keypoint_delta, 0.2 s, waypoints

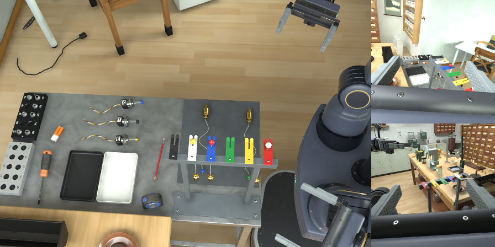R 262 820 666, -47 7 -88, -88 -5 47, 110. L 185 815 207, -85 7 53, 52 -10 85, 110. Camera 1370, -4 89 46, 100 5 0

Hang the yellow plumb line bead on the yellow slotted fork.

R501500500 L500500500478504466520496534
